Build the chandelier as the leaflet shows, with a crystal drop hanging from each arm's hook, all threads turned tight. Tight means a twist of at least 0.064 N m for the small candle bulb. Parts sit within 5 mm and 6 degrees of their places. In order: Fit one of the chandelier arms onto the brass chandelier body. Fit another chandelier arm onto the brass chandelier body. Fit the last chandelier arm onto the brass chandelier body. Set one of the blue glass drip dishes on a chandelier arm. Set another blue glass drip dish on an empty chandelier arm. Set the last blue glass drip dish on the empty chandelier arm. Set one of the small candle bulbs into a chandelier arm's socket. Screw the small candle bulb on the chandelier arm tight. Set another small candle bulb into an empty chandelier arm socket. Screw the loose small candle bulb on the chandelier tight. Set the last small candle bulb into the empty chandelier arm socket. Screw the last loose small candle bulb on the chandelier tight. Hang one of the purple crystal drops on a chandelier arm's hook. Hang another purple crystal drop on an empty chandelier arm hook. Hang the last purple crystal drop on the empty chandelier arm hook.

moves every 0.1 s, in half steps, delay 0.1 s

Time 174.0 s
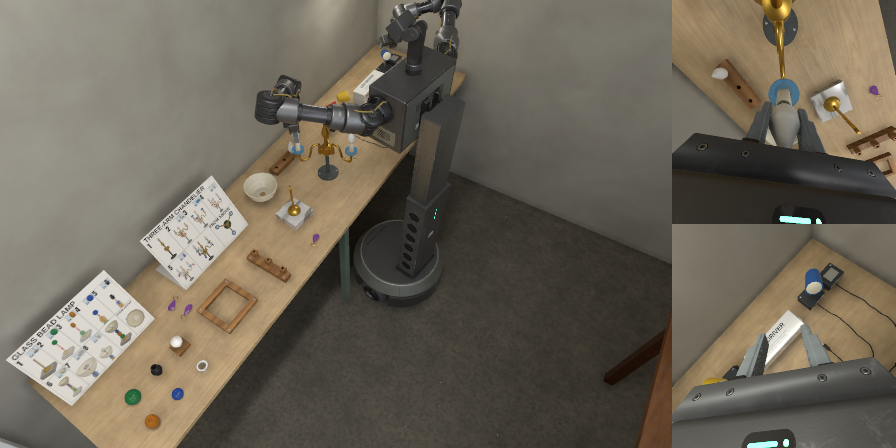C553 R556854813477577559594501535046e627777784 L444858640503600501507501400034e432766583

hold
L500500500500494500500
L500498500498456498500
L500500500496414497500
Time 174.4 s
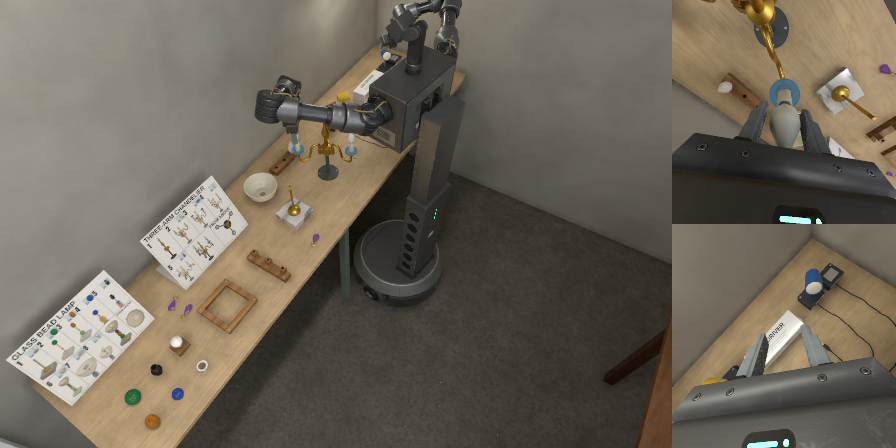C553 R556854813477577559594501535046e627776784 L444859640503600502494502400045e432765583

L500500500496390497500
L500500500496384499500e500502502
L500500498496382499500
L500500498496384497500
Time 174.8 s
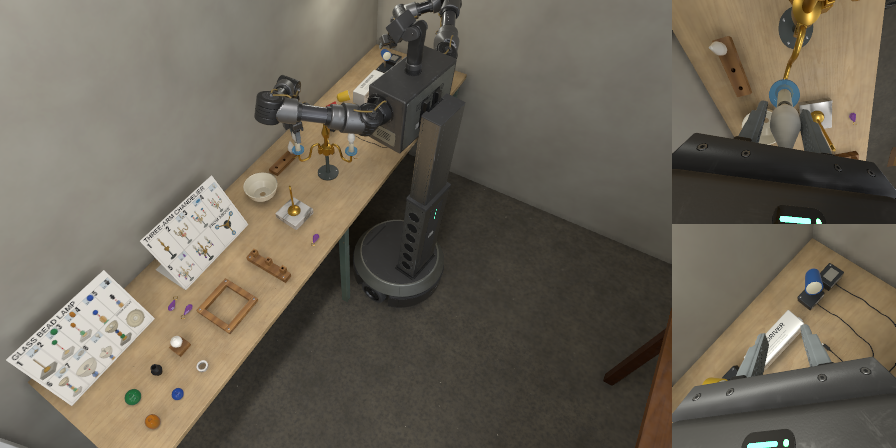C553 R556854813477577559594501535046e627776784 L444859640503600502566499425045e432766583

L500500500496386497500e500500500
L500500500496384497500
L500500500496384497500
L500500500496384497500
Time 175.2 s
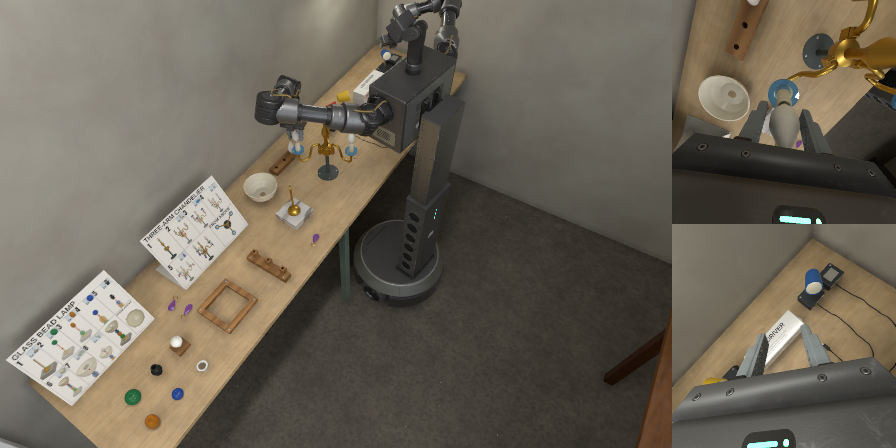C553 R556854813477577559594501535046e627776784 L444859640504600502599497485045e432767583

L500500500496384497500e501500504
L500498500496384499500
L502498500494384499500
L502500500496384497500
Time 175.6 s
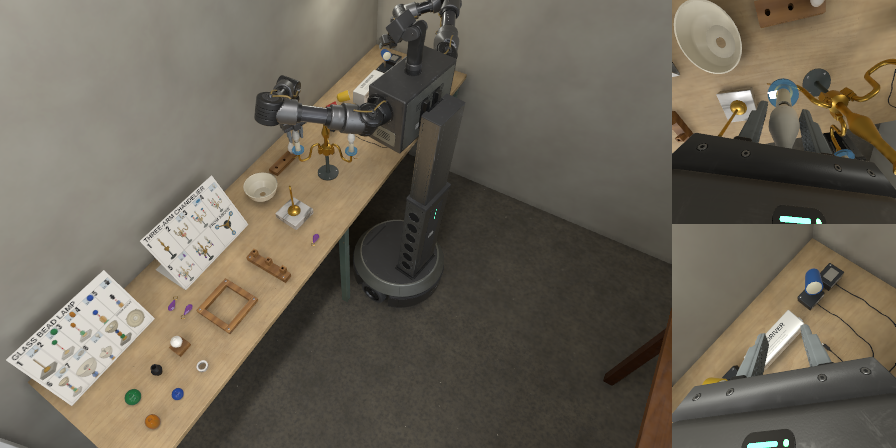C553 R556854813477577559594501535046e627776784 L444859640503600502579496561045e432767583

L500500500496384497500e499504496
L498500498496384497500
L500500498496384497500
L500500500496384497500e500500500
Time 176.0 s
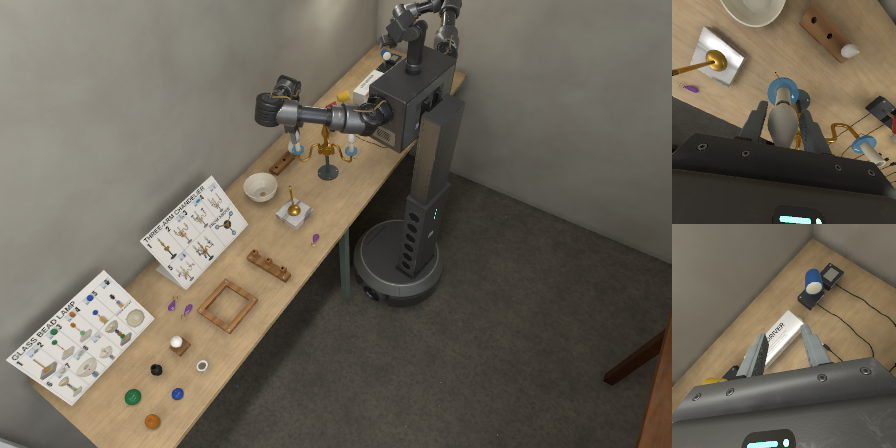C553 R556854813477577559594501535046e627776784 L444859640503600502500498600045e432769582

L500500500496386497500
L500500500494386497500
L502500500494384497500e499500504
L500500500496384497500
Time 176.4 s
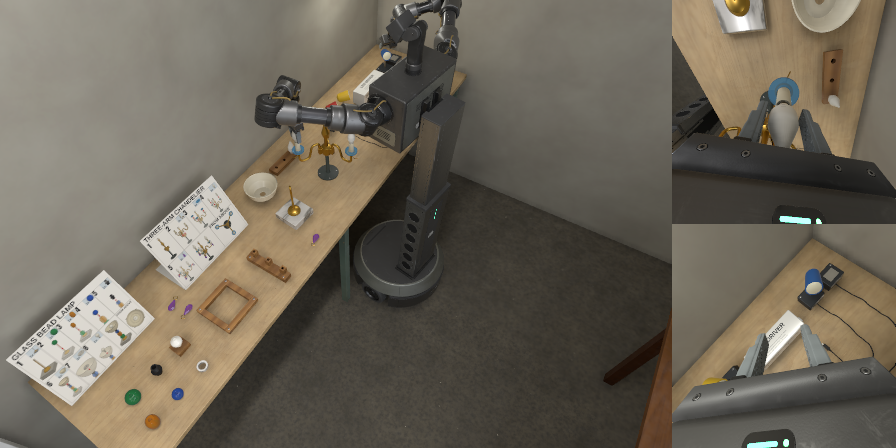C553 R556854813477577559594501535046e627776784 L444859640504600502436501577045e431769582

L500500500496384499500
L500500500496386497500
L500500500496386497500e500500500
L500500500496392497500
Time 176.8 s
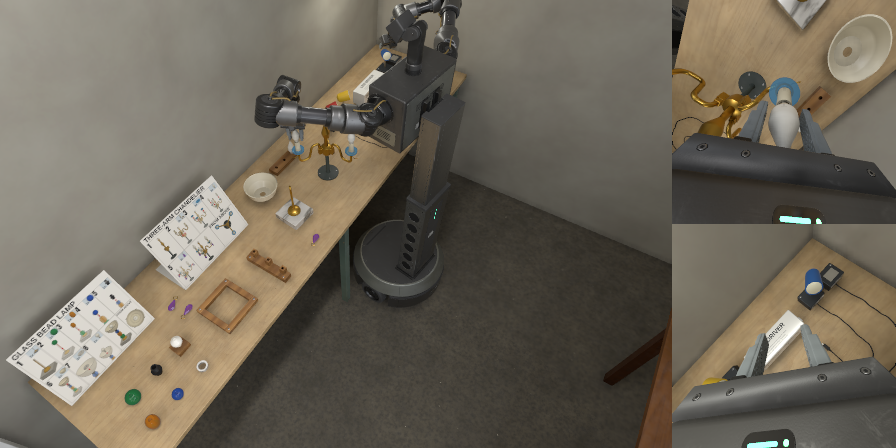C553 R556854813477577559594501535046e627776784 L444859640503600502400503507045e431770582

L500500500496430499500
L500500500498470500500
hold
L500500498500500500497
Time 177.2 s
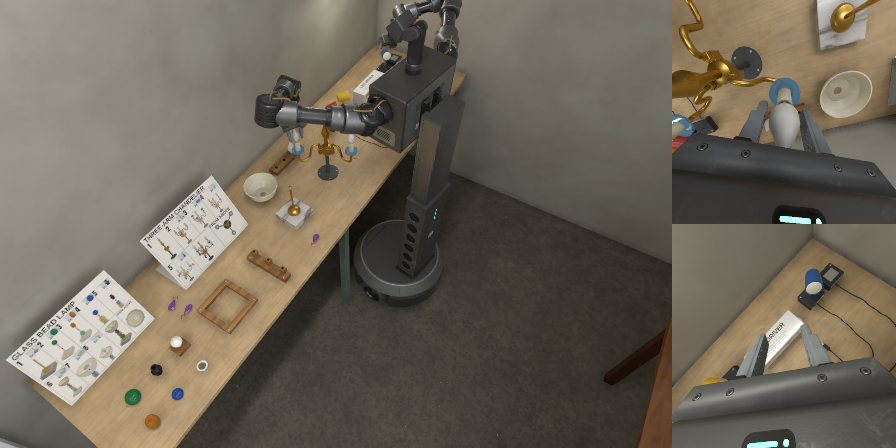C553 R556854813477577559594501535046e627776784 L444859640503600501410504457045e431770583

hold
hold
L500498500500500500497
hold
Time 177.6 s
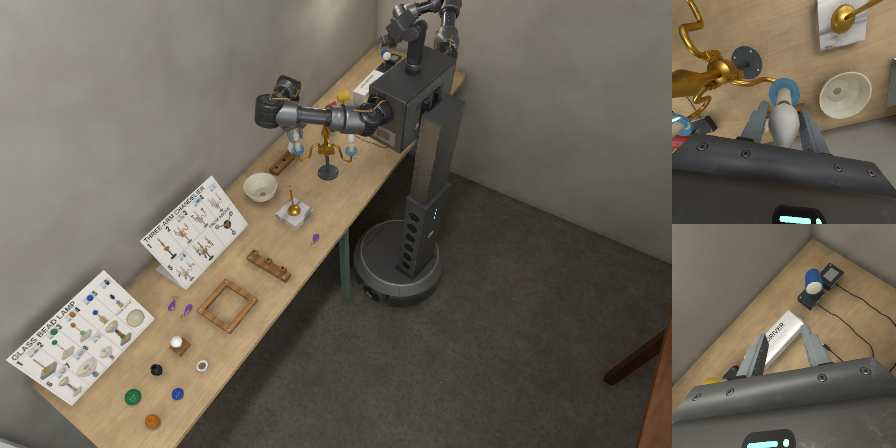C553 R556854812477577559594501535046e627776784 L444859640503600501410504457042e431770582

L500500500500500500497
hold
L500500500500500500497
hold
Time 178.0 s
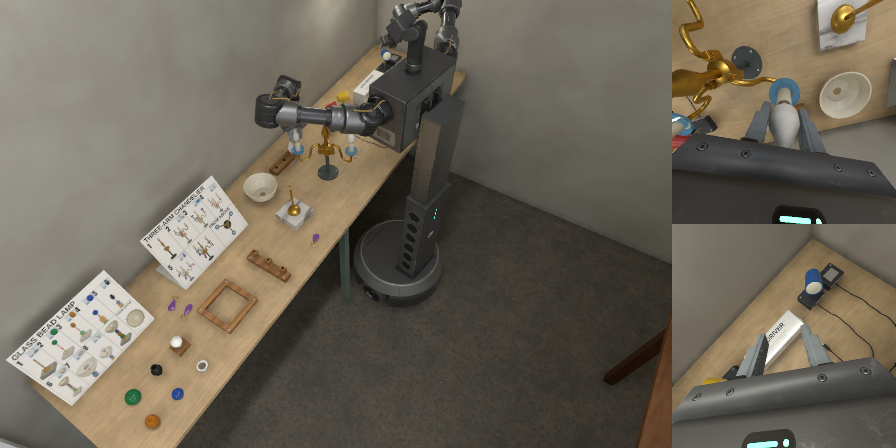C553 R556854813477577559594501535046e627776784 L444859640503600501410504457034e431770582

L500500500500500500497
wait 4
L502500500502544500500
L502500500504590501500e501496496
L500500500506614501500
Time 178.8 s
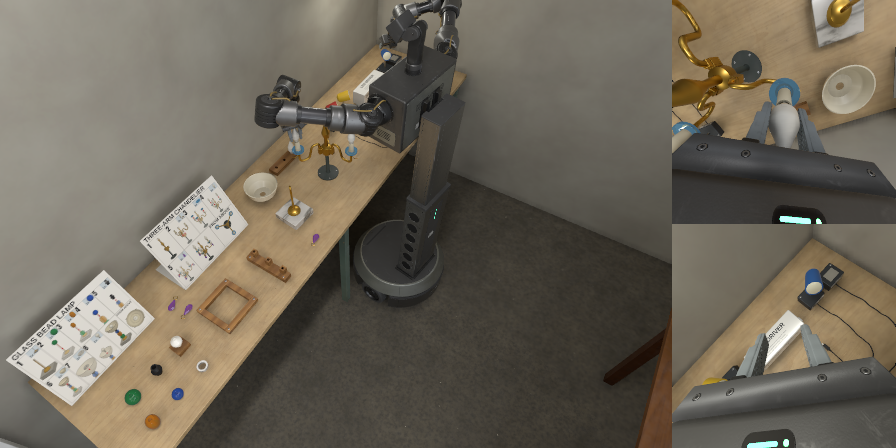C553 R556854813477577559594501535046e627776784 L444859640503600501401504484034e431770582

L500500500504616503500
L500500500504616503500e501494504
L500500500504614503500
L500500500504616501500
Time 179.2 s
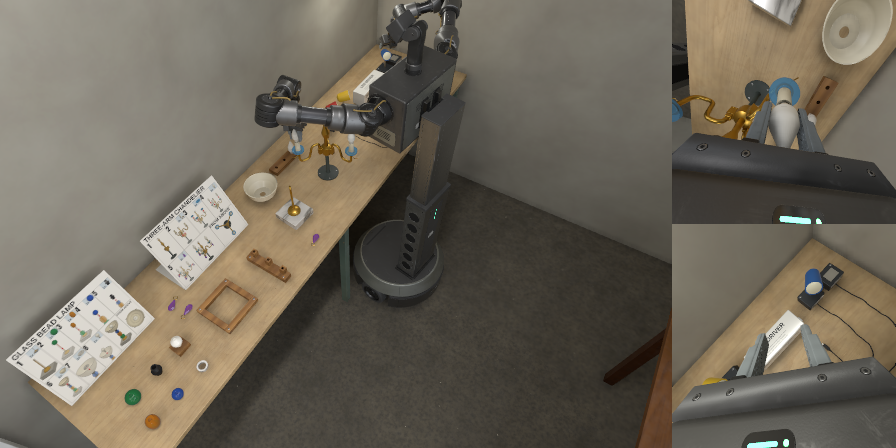C553 R556854813477577559594501535046e627776784 L444859640503600501414502552034e431769583

L500500500504616501500
L500500500506616503500e502494500
L500500500506614503500
L500500500504616503500
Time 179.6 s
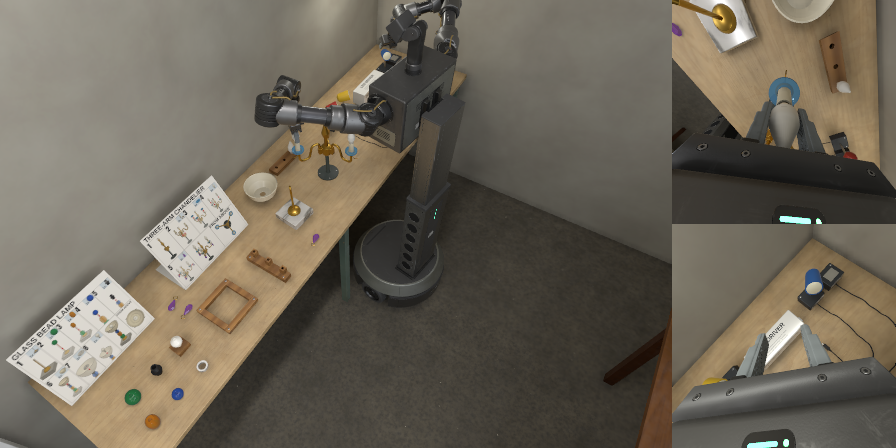C553 R556854813477577559594501535046e627776784 L444859640504600502477499597034e431769583

L500500500504618503500
L500500500504616503500e500498498
L500500500506616501500
L500500500506616501500e504492501
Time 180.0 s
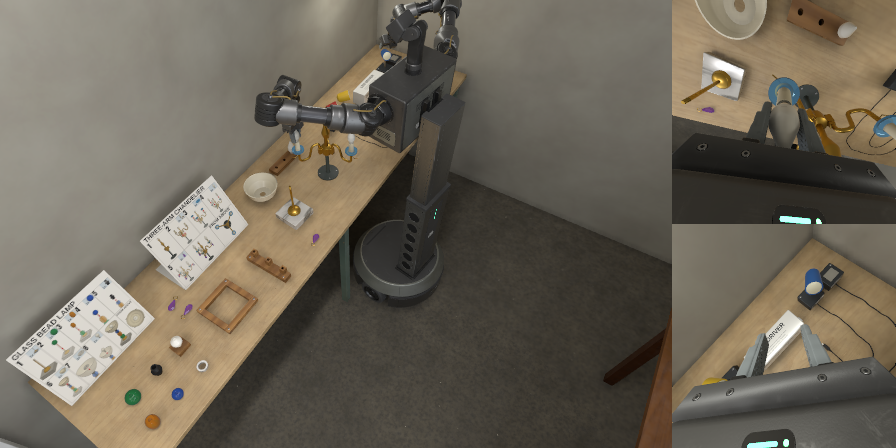C553 R556854813477577559594501535046e627776784 L444859640503600501555497584034e431768583

L500500500504616501500
L500500500504616503500
L500500500506616503500
L500500500506616501500e502498498
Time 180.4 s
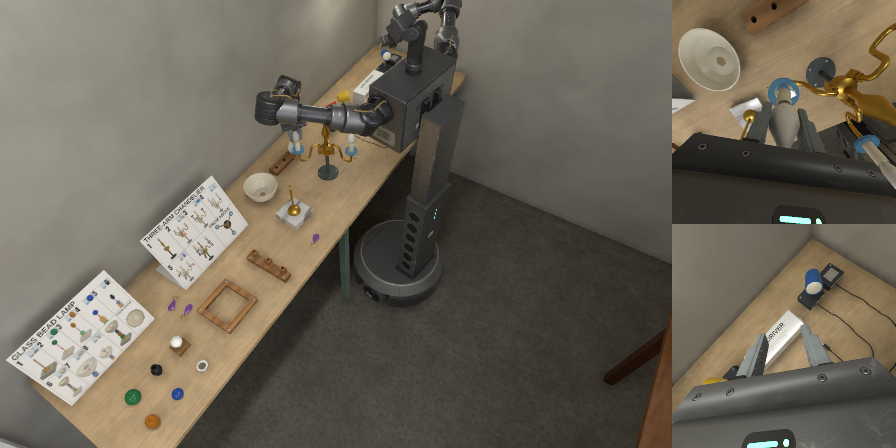C553 R556854813477577559594501535046e627776784 L444859640503600501598497518034e432767583

L500500500504616501500
L502500500504614501500
L502500500504616503500e500496500
L502502500504614503500
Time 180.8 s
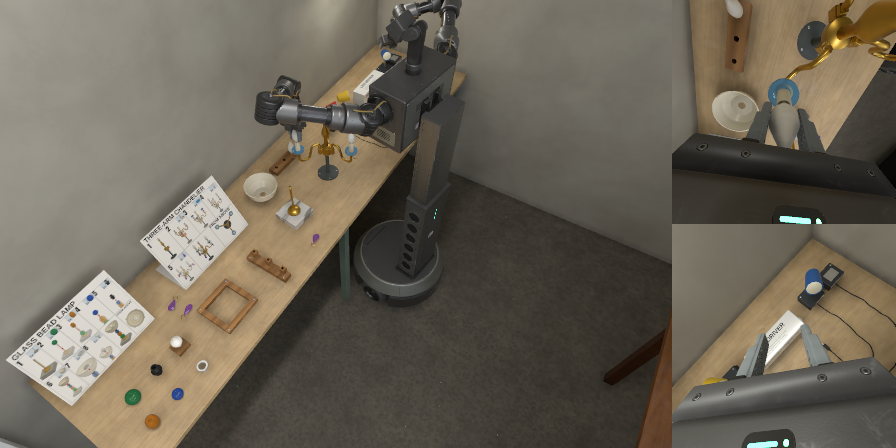C553 R556854812477577559594501535046e627776784 L444859640504600501582498442034e432767583

L502502500504618503500
L502502500504616501500e502496502
L502502500504608501511
L502502500502570500500
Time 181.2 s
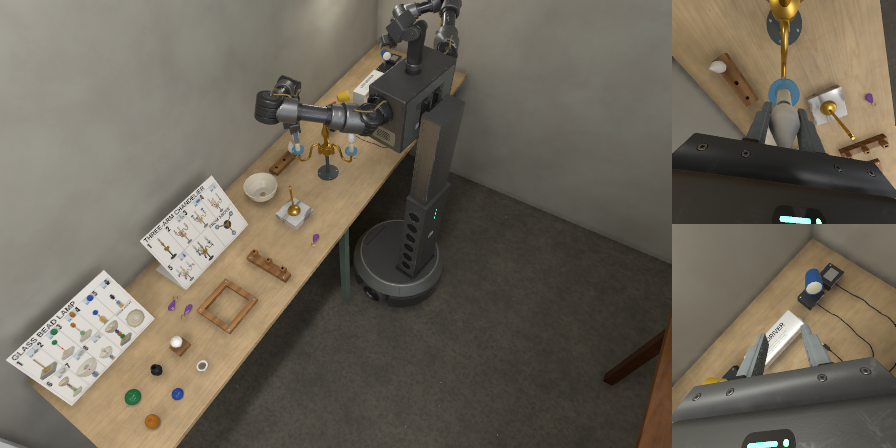C553 R556854812477577559594501535046e627776784 L444859640503600501507501400034e432766584

L502500500502530500500
hold
L500500500500492500500
L500500500498456500500
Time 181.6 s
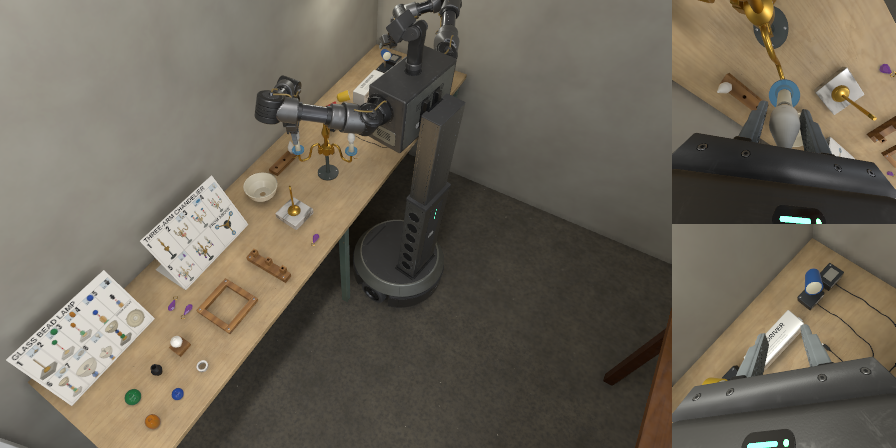C553 R556854813477577559594501535046e627776784 L444859640503600502493502400045e432766583

L500500500496414497500
L500500500496392497500e500500498
L500500500496386497500
L500498500496384499500
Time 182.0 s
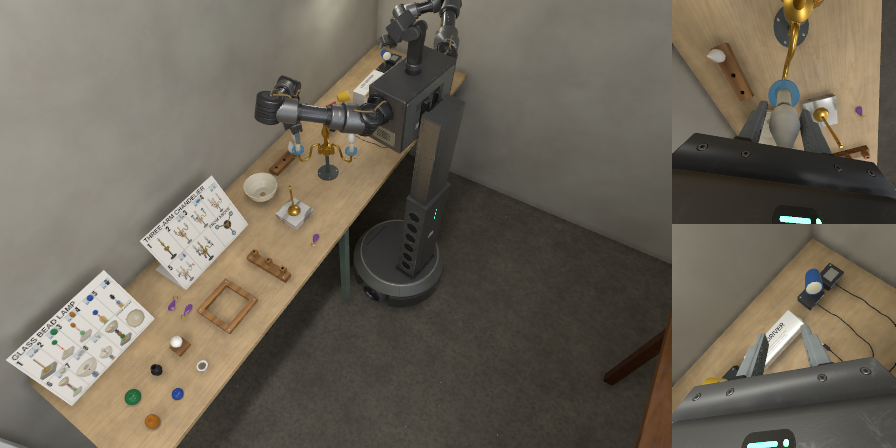C553 R556854813477577559594501535046e627776784 L444859640504600501549499413045e432767583

L500500500496384499500e498502498
L500500498496384497500
L500500498496386497500
L500500500496386497500e500502500
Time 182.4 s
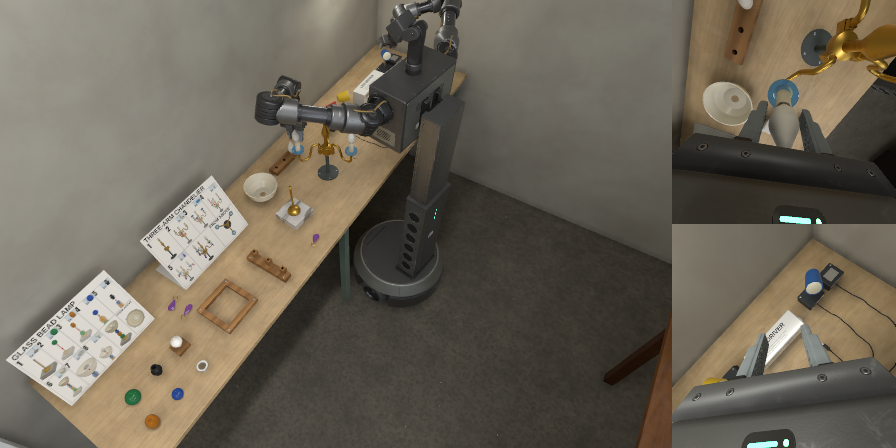C553 R556854813477577559594501535046e627776784 L444859640504600502599496485045e432768583

L500500500496386499500
L500500502496384499500
L500500500496384497500e500502500
L500500500496386497500
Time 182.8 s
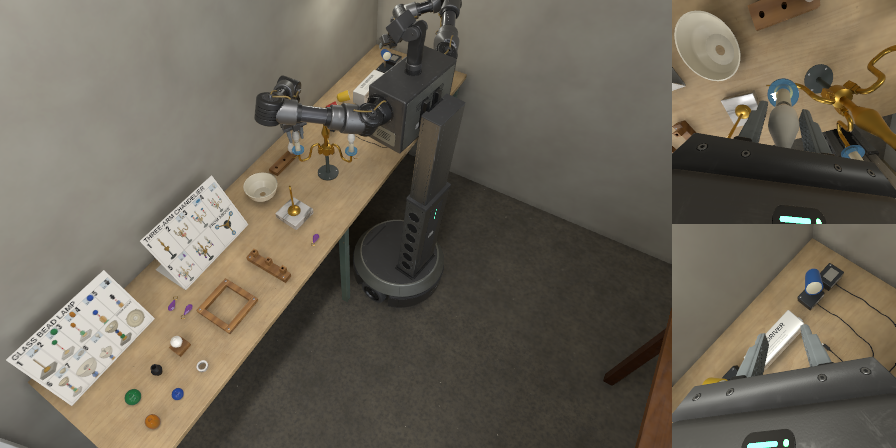C553 R556854813477577559594501535046e627776784 L444859640503600502580496560045e432768583

L500500498496384497500
L500500500496384497500
L500500500496384497500e500502500
L500500500494386497500
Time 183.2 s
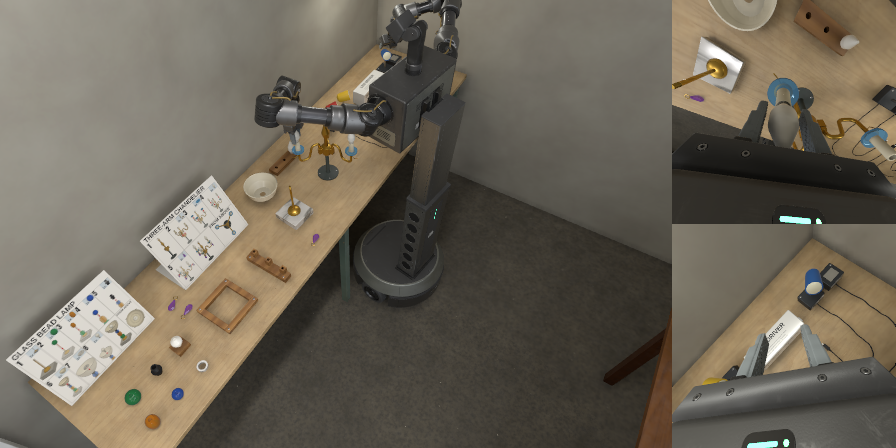C553 R556854813477577559594501535046e627776784 L444859640504600502522497598045e431769582

L500498500494386499500
L500500500496384499500e500500502
L500500500496386499500
L500500500496386497500
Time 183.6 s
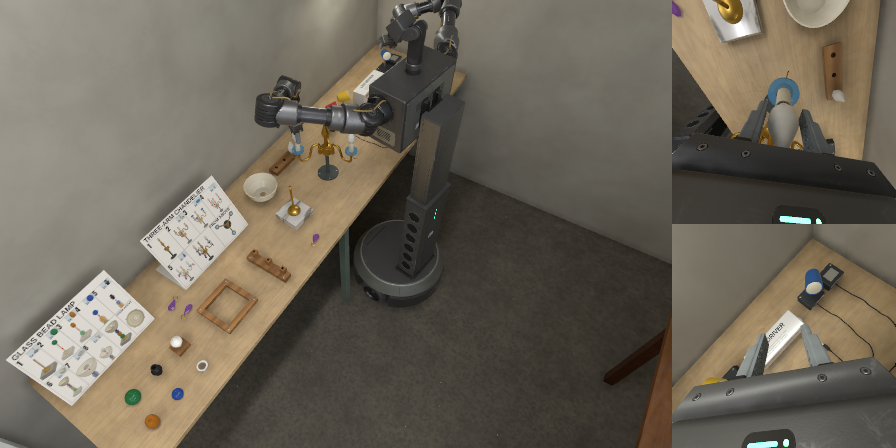C553 R556854813477577559594501535046e627776784 L444859640503600502445500584045e431769583

L500500500496386497500
L500500500496384497500e500500498
L500500498496386497500
L500498500496384497500
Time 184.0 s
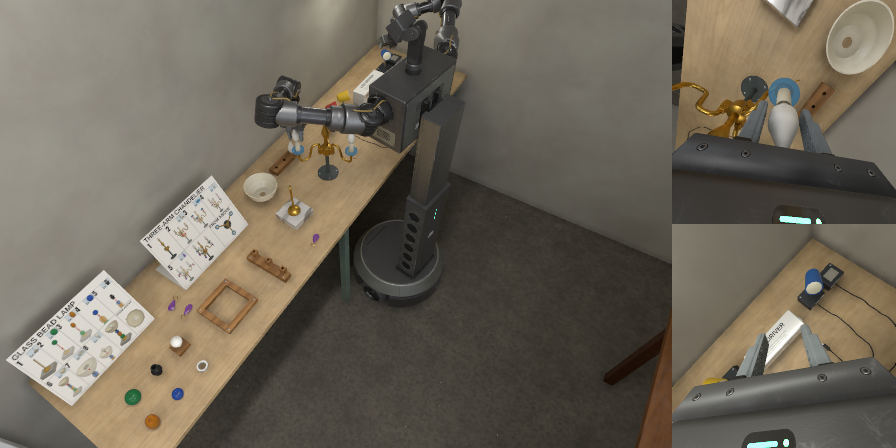C553 R556854813477577559594501535046e627776784 L444859640503600502402503520045e431770583

L502500500496384497500e500502500
L500500500496386497500
L500500498496394497500
L500500500498428500500
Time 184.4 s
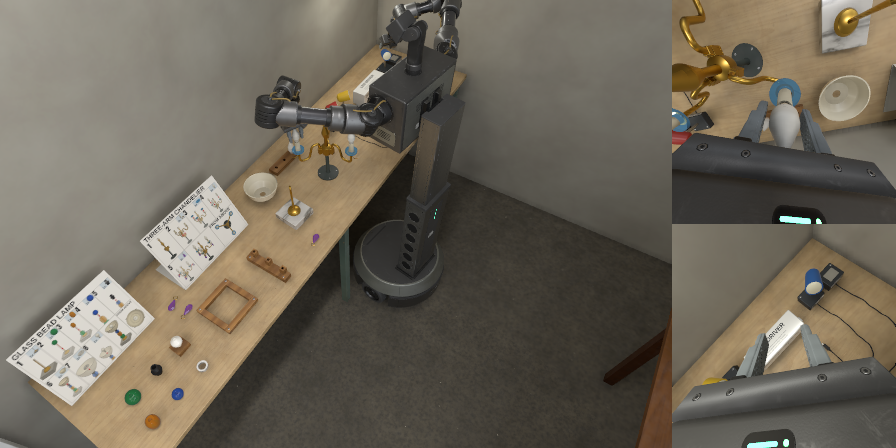C553 R556854813477577559594501535046e627776784 L444859640504600502423504436045e431771582

L500500500498470500500
hold
L500500500500500500497
hold
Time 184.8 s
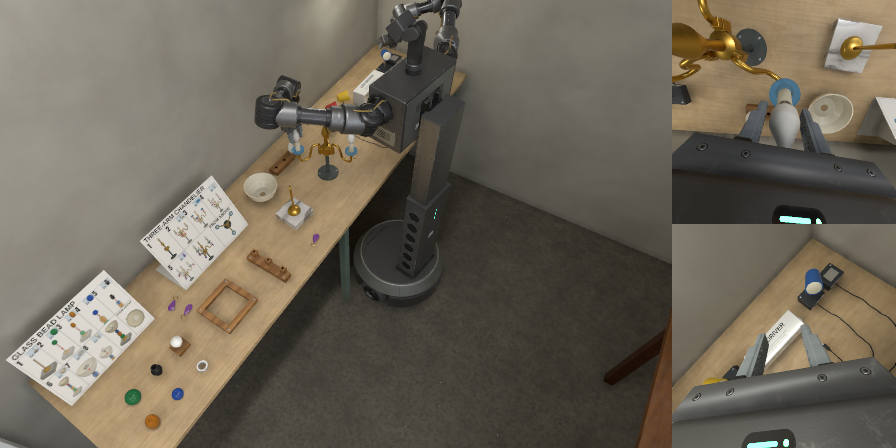C553 R556854813477577559594501535046e627776784 L444859640503600502432503427044e431771582

hold
L500500498500502500497
hold
L500500500500500500497
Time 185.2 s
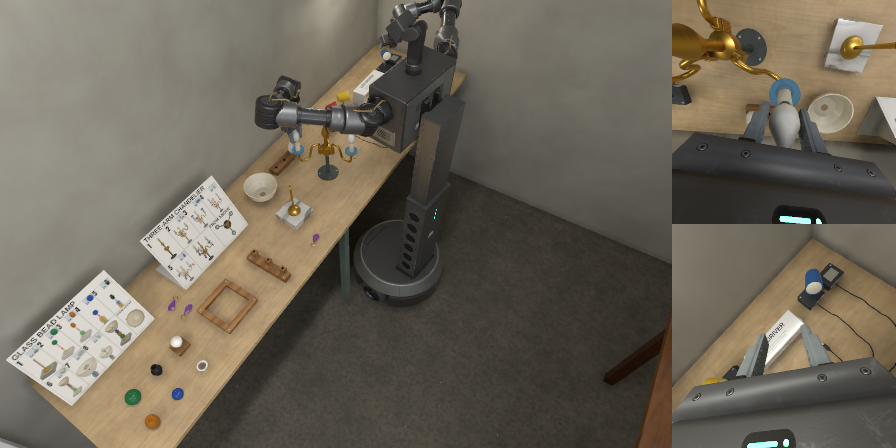C553 R556854813477577559594501535046e627776784 L444859640503600502432503427039e431771582

hold
L500498500500500500497
hold
L500500500500500500497
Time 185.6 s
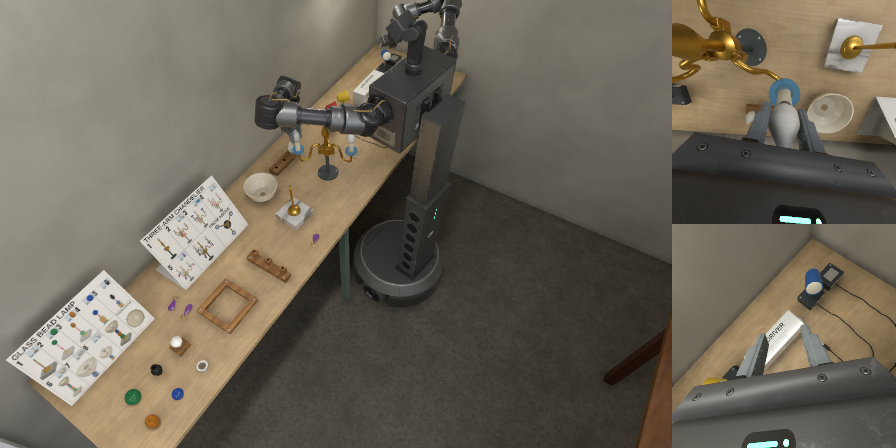C553 R556854813477577559594501535046e627776784 L444859640503600502432503427034e431771582

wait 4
L502500500502544500500e502492502
L502500500504590501500
L502500500504614503500
L500500500504614503500
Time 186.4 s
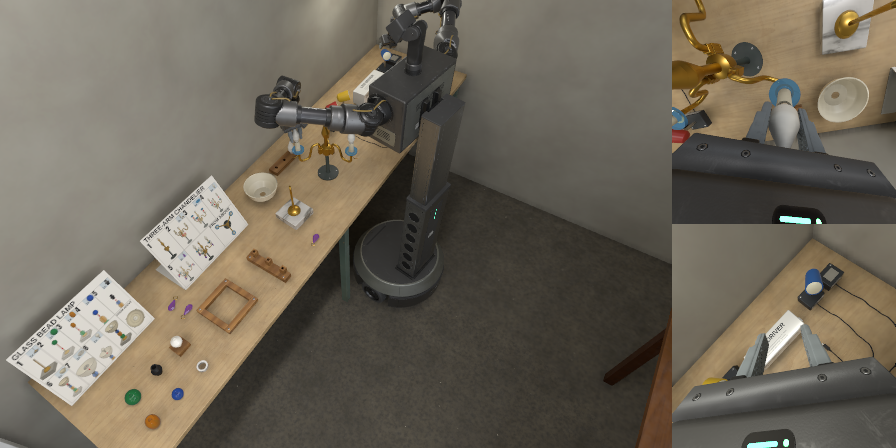C553 R556854813477577559594501535046e627776784 L444859640504600502409504459034e431770583

L500500500504614503500e500496498
L500500500504616501500
L500500500504616501500
L500500500504618503500e500496500
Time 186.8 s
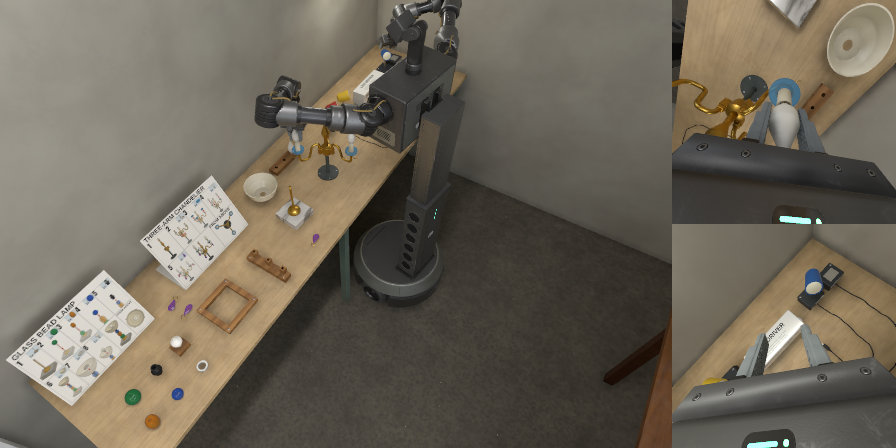C553 R556854813477577559594501535046e627776784 L444860640504600501411503545034e431770583

L500500498506616503500
L500500500504616503500e500492498
L500500500504616503500
L500500500504616503500
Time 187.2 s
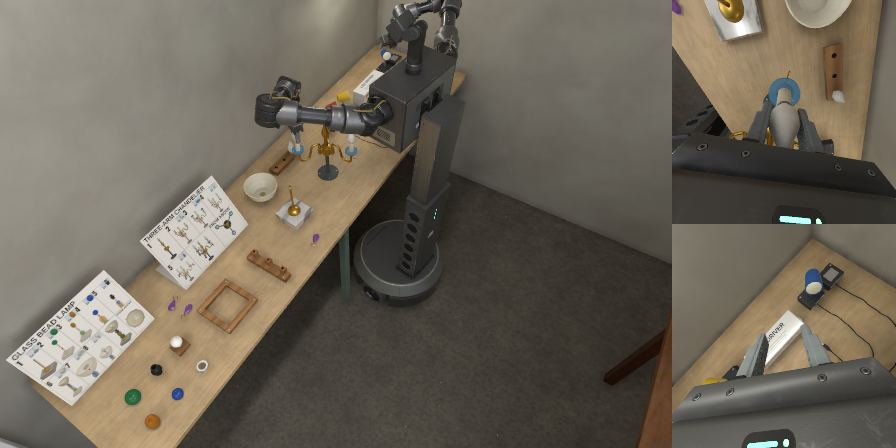C553 R556854813477577559594501535046e627776784 L444860640503600501462500592034e431770583

L500500500506616501500e502496498
L500500500506616501500
L500500500506616503500
L500500500504616503500
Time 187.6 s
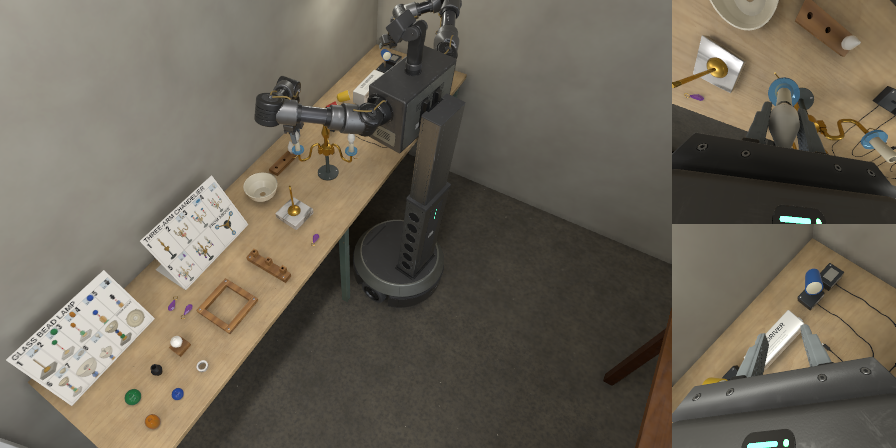C553 R556854813477577559594501535046e627776784 L444860640504600501540497592034e432769583

L500500500504616503500e502492502
L500500500504616501500
L500500500506616501500
L500500502506608501511
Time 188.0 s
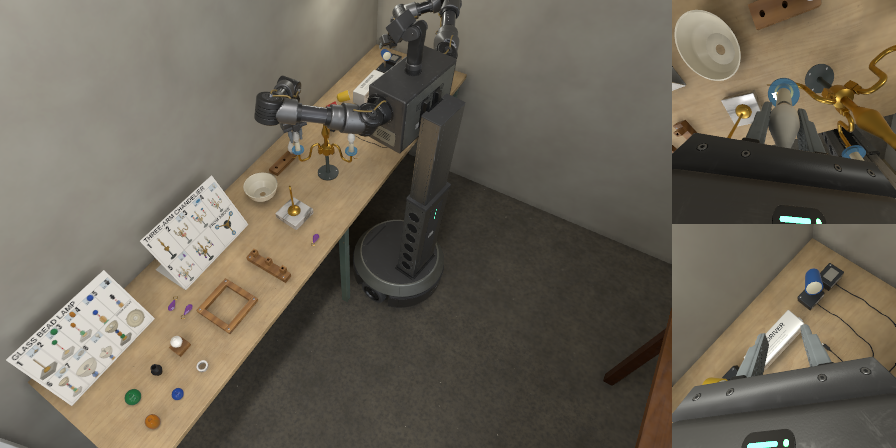C553 R556854813477577559594501535046e627776784 L444860640503600501594497534034e432768584

L502500500504570501500
L502500500502530500500
hold
L500500500500494500500
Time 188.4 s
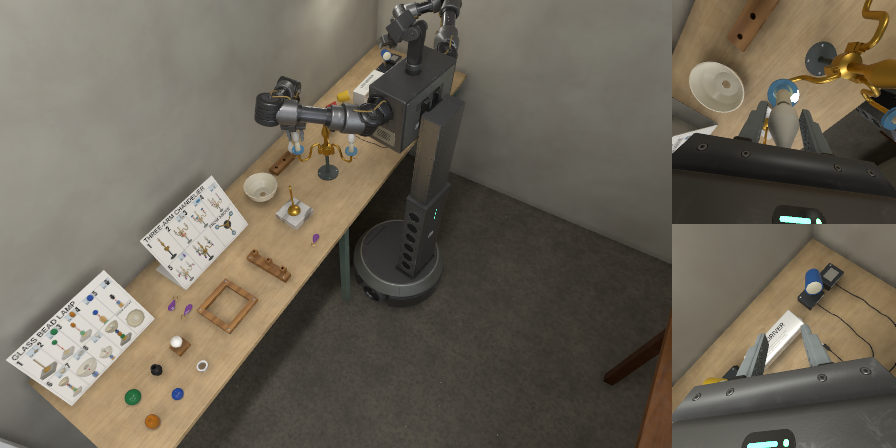C553 R556854812477577559594501535046e627776784 L444860640503600502600497493045e432768583

L500500500498458500500e501494504
L500500500496422497500
L500498500496402497500
L500500500496398497500
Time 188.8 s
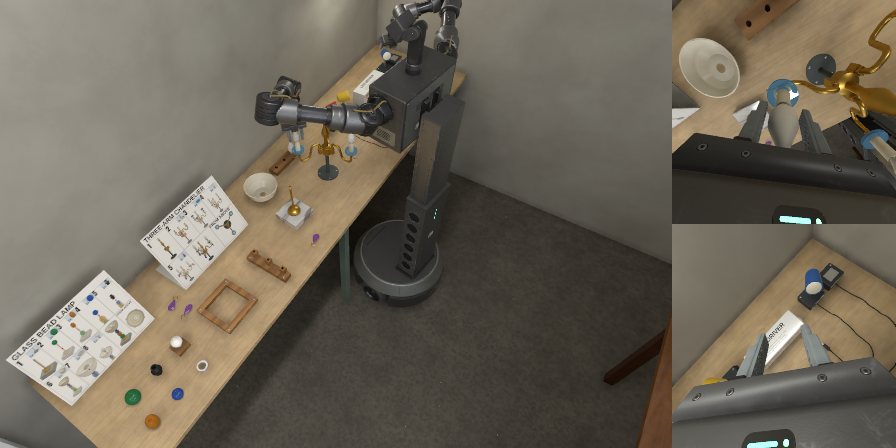C553 R556854813477577559594501535046e627776784 L444860640504600501596496528045e432768583

L500500500496398499500e498500498
L500500498496398499500
L500500500496398499500
L500500500498404498500e501502496
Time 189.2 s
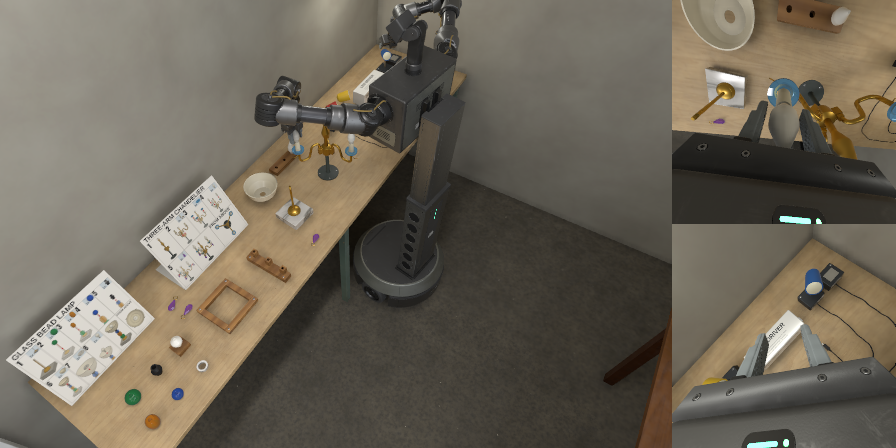C553 R556854813477577559594501535046e627776784 L444860640503600501555497584045e431769583

L500500500498436498500
hold
L500500500500496500500
L500500500500500500497
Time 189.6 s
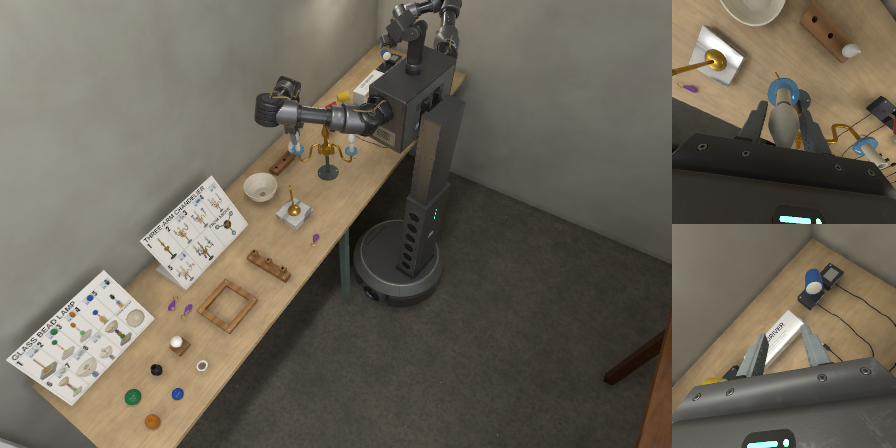C553 R556854813477577559594501535046e627776784 L444860640504600502520497598045e431769583

hold
hold
L500500500500500500497
hold
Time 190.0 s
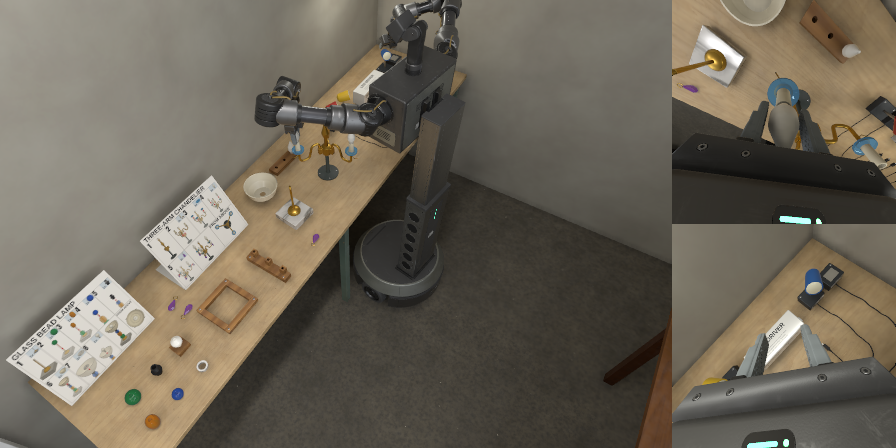C553 R556854813477577559594501535046e627776784 L444860640504600502520497598039e431769583

L500500498500500500497
hold
L500500500500500500497
hold
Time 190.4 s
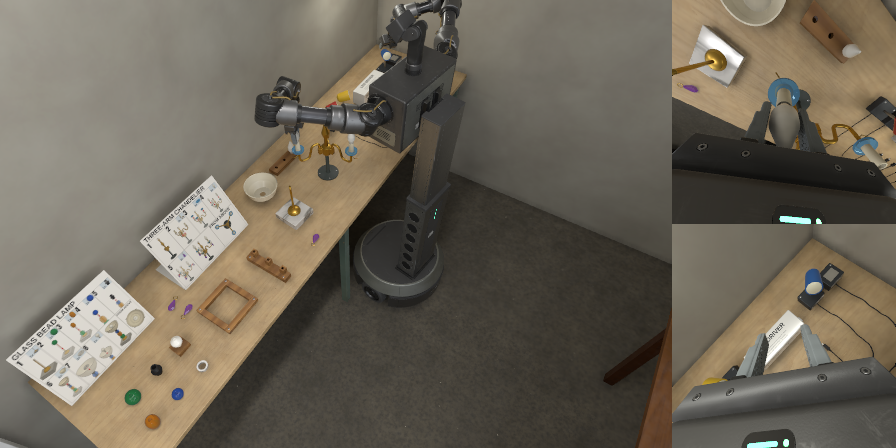C553 R556854813477577559594501535046e627776784 L444860640504600502520497598034e431769583

L500498500500500500497
hold
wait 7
L500498500502528502500
L500498500502556502500
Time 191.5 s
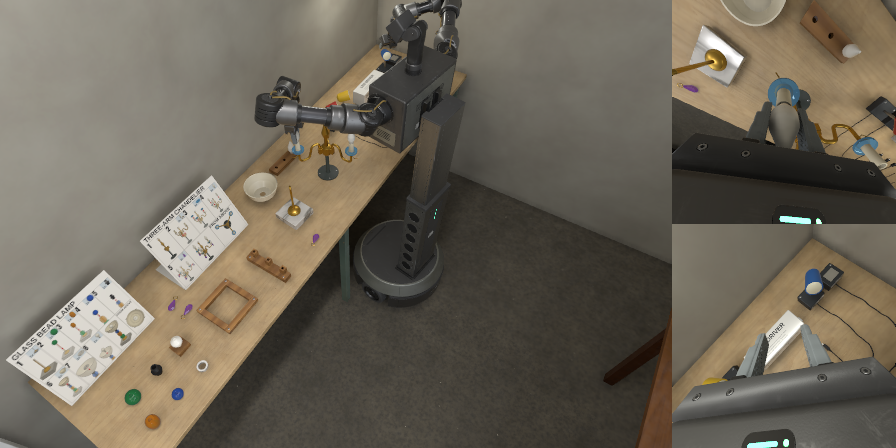C553 R556854813477577559594501535046e627776784 L444860640504600502522498598034e431769583

L500498498502572502500
L500498498502572500500e502494500
L500498500502568500500
L500498500504566501500
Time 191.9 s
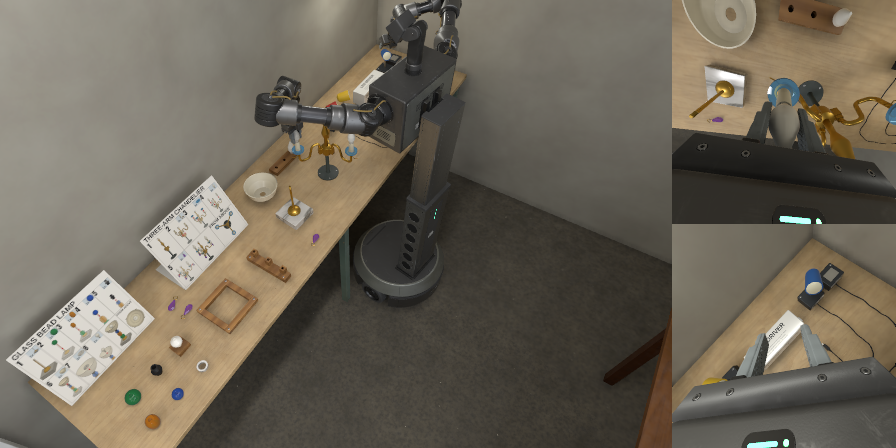C553 R556854813477577559594501535046e627776784 L444860640504600501569497573034e432768583

L500498500504564501500
L500498500502562500500
L500498500502554500500
L500498500502544500500e502492500
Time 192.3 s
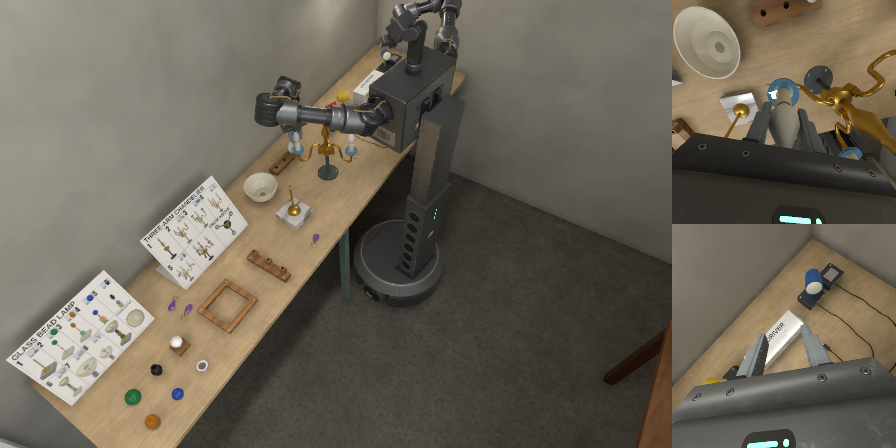C553 R556854813477577559594501535046e627776784 L444860640504600501591496542034e432769583

L500500498502538500500
L500498498502534500500
L500498498502520500500
L500500498500508500500
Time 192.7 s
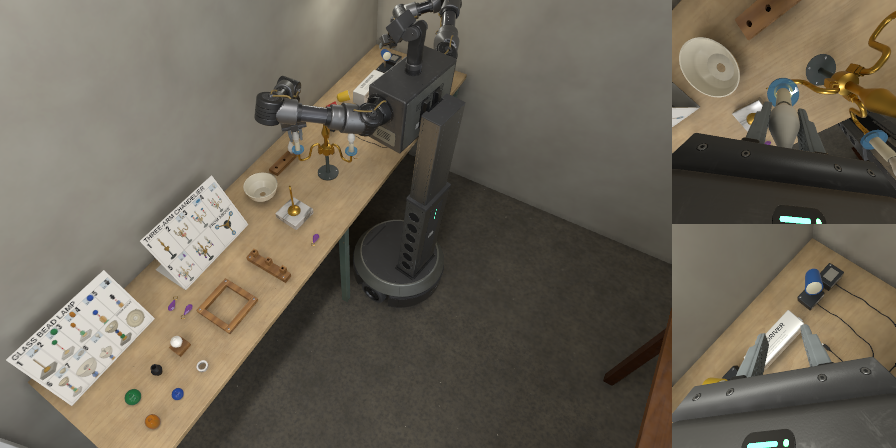C553 R556854813477577559594501535046e627776784 L444860640503600502598496518034e432768583

hold
L500500498500502500500
hold
L500500500500502500521
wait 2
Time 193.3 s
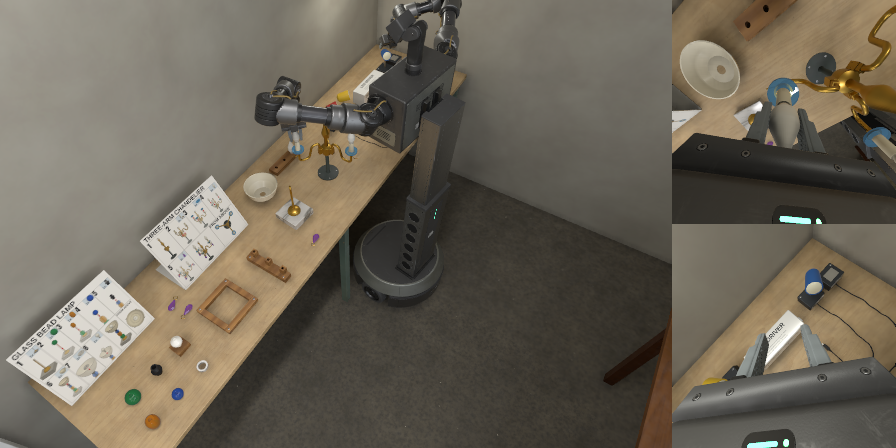C553 R556854813477577559594501535046e627776784 L444860640504600502599496517036e432768583

hold
hold
hold
L500478500
L500458500
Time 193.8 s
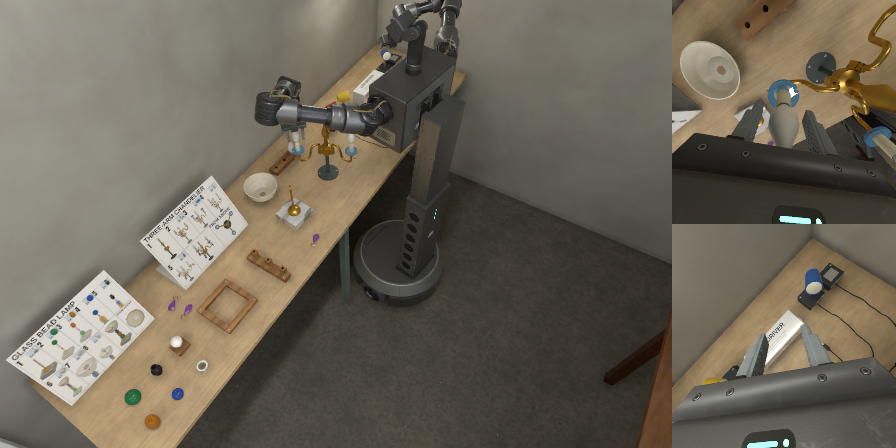C553 R556854813477577559594501535046e627776784 L444860640504600502599496516055e432768583

L505456507502508500500
L510472515502518500500
L504500531502528500500
L494526544502536498500
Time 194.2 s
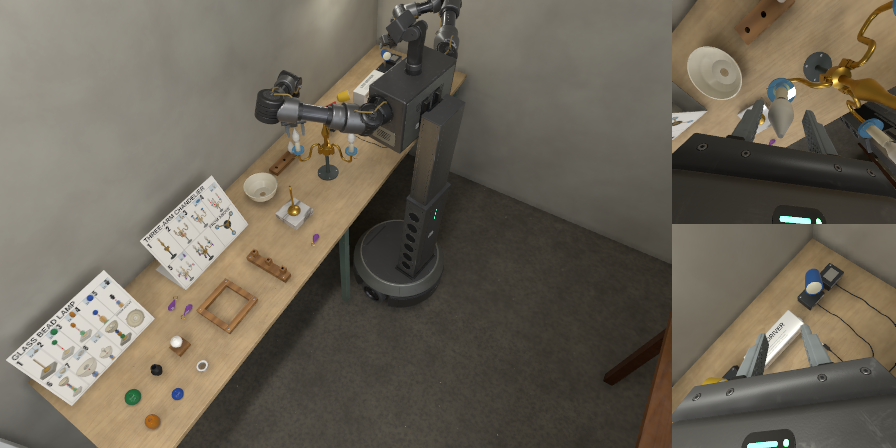C553 R556854812477577559594501535046e627776784 L445852642503600502600496508055e433764584

L485542552500538498500
L480546556498538498500e492516570
L478546556498540498500e494518572
L480546556500540500500e498520574
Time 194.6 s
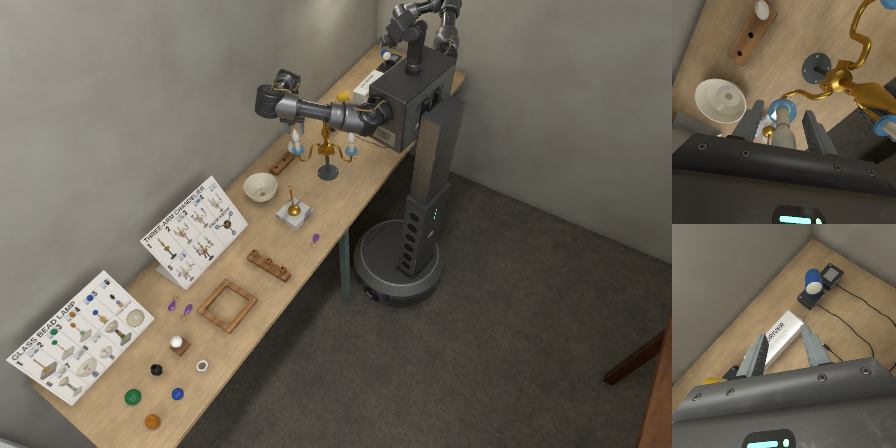C553 R556854813477577559594501535046e627776784 L442861652506600501598495482055e431768598

L480548558500540500500
L478552558500540500500
L476554559500538500500
L473556561502538502500
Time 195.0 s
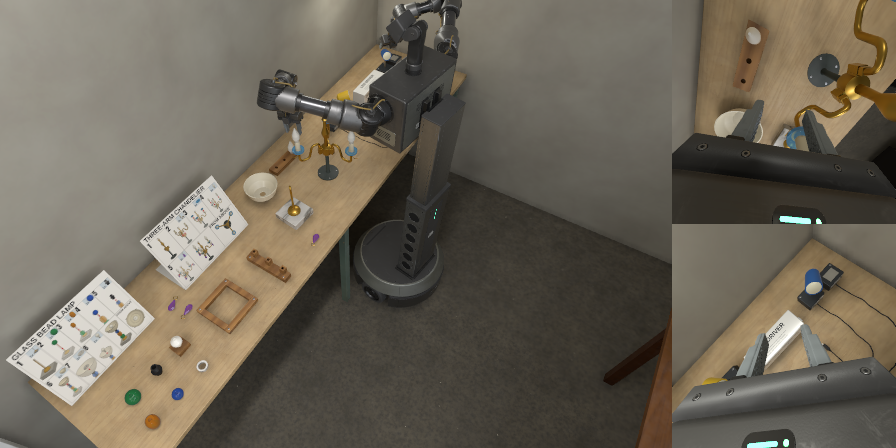C553 R556854812477577559594501535046e627776784 L438871664506600498589494455055e431773613

L473560565503538505500
L473564567503540505500
L472568569503540506500e516556573
L471570567503538506500e519562569
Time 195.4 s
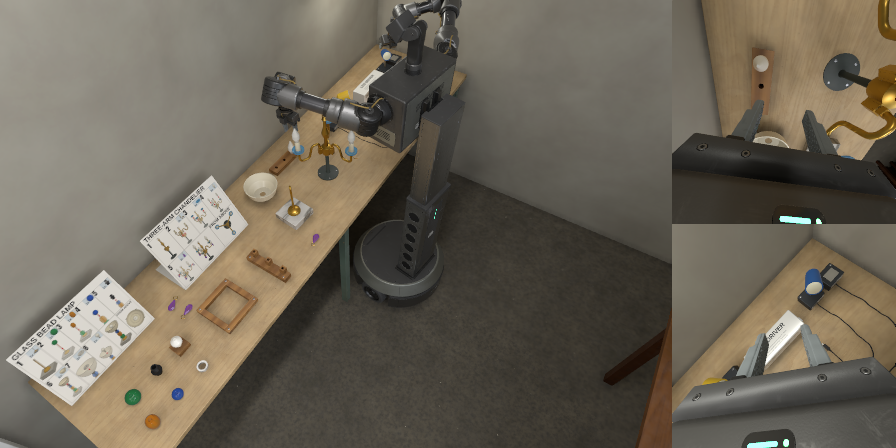C553 R556854813477577559594501535046e627776784 L433882676504600498576496435055e433780624

L474576559503532505500
L479578548503524505500
L489568525503514505500
L497550508
